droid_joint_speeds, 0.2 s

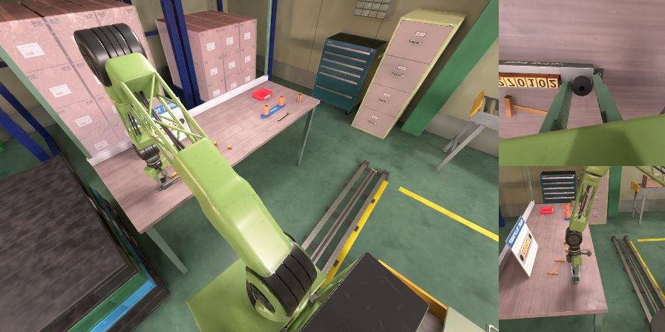R joints -7 54 109 1 17 -18, 819 97 46, 0 0 -100, -42 91 0, 37. Torso joints 816. Base. Camera 2 145 886, 53 -42 -73, -62 -78 0

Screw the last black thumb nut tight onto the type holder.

[0.00, 0.00, 0.00, 0.01, 0.00, -1.55, 0.64, 0.000, 0.000, 0.000, 0.00]
